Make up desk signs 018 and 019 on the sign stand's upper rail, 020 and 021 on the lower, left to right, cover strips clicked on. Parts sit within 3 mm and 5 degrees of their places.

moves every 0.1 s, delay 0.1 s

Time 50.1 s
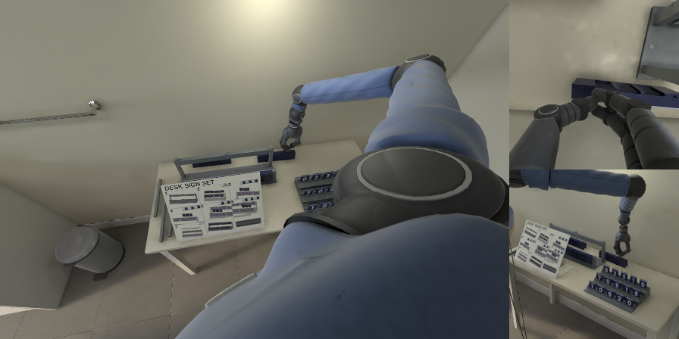C552 R552717457499600505402500481000t500491673i515509676m485508676e616573386 E459552

R499491496500483499500t500478502i500521501m500521501
R499494497500479499500t500490501m500509500e496497503
R499496497499477499500t500496500i500506500
R498496496499475499500
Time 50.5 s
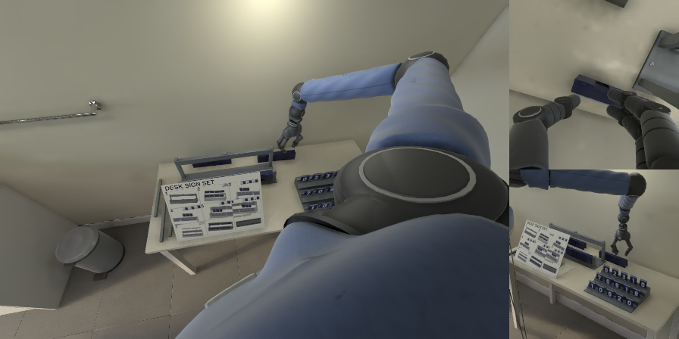C552 R552715456499600504411501455047t500464677i515533678m485534678e617571386 E459552

R499497495500474499500
R499498496500474499500
R498499497500475499500
R497500497500475499500
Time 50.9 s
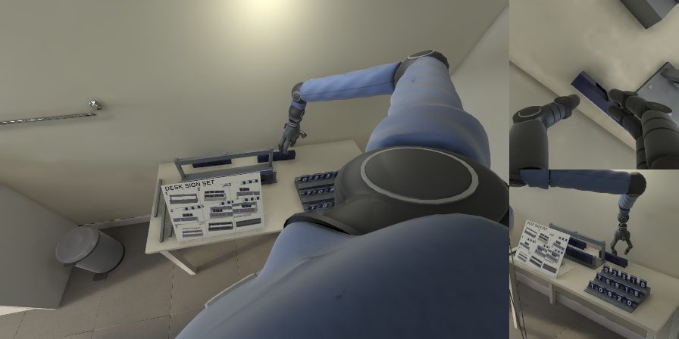C552 R551715455499600503435501424048t500464677i515534678m485535678e616570386 E459552

R498500497500475499500
R498501497499474499500
R498502498499474499500
R498502499500475499500e491501506
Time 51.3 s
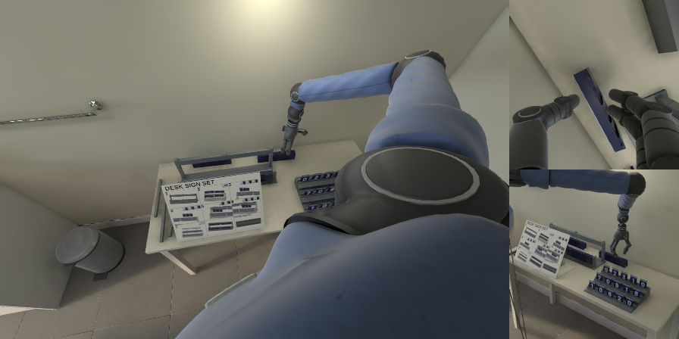C552 R550716454499600501468501405048t500464677i515534678m485535678e615570387 E459552

R498503500500477499500
R497503501500480500500
R497504501500483500500
R497504502500487500500
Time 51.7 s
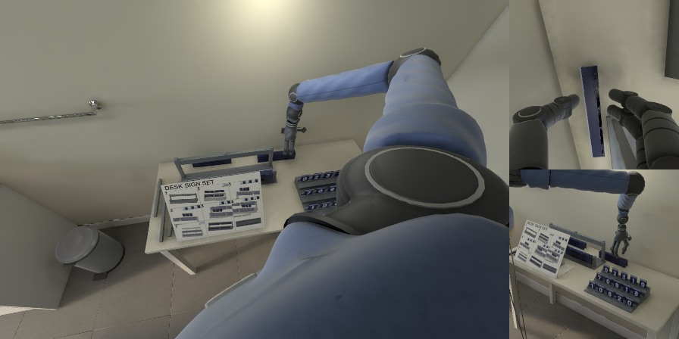C552 R550717455500600500500500400048t500464677i515534678m485535678e613570388 E459552

R497503502500491500500
R498502501500494500500
R499500500
hold
